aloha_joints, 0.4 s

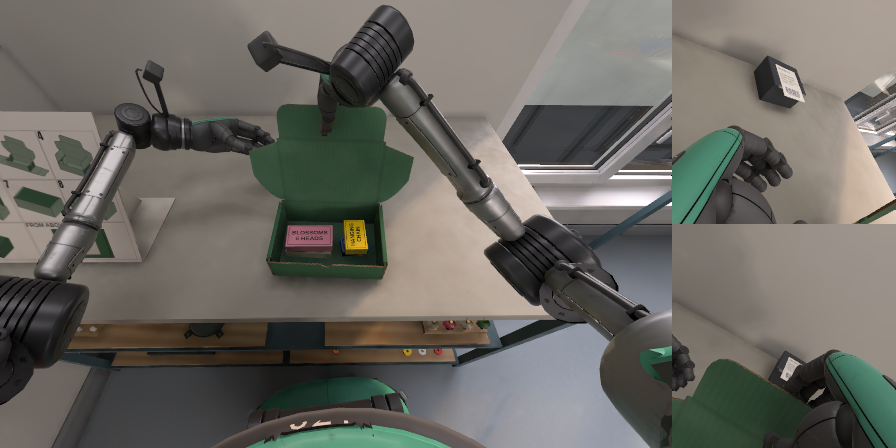R joints 55 19 -41 115 14 -96 55, 554 -36 1031, 28 15 -95, 96 -9 26, 23, tips 15 29 124, 21 67 125, 4 67 125, -12 62 122, -28 66 109. L joints 52 25 -24 64 95 -72 24, 608 96 948, -37 -88 -29, -92 28 28, 41, tips 15 -18 124, 21 -75 126, 4 -75 125, -13 -76 122, -28 -78 110. Torso joints 240. Base. Head -6 46. Camera 135 -9 1283, 60 -7 -80, -10 -99 1
[0.902, 0.439, -0.412, 1.124, 1.662, -1.263, 0.417, 0.43, 0.015, -0.018, 0.124, 0.021, -0.075, 0.126, 0.004, -0.075, 0.125, -0.013, -0.076, 0.122, -0.028, -0.078, 0.110, 0.966, 0.336, -0.711, 2.011, 0.240, -1.670, 0.958, 0.24, 0.015, 0.029, 0.124, 0.021, 0.067, 0.125, 0.004, 0.067, 0.125, -0.012, 0.062, 0.122, -0.028, 0.066, 0.109, 0.240, 0.000, 0.000, 0.000, -0.105, 0.798]

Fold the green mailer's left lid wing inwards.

[0.901, 0.439, -0.412, 1.126, 1.661, -1.261, 0.418, 0.43, 0.014, -0.019, 0.124, 0.021, -0.074, 0.126, 0.004, -0.075, 0.125, -0.013, -0.077, 0.122, -0.028, -0.077, 0.110, 0.965, 0.336, -0.710, 2.012, 0.242, -1.668, 0.958, 0.12, 0.015, 0.035, 0.124, 0.021, 0.061, 0.125, 0.004, 0.060, 0.125, -0.012, 0.053, 0.122, -0.028, 0.057, 0.109, 0.240, 0.000, 0.000, 0.000, -0.102, 0.798]
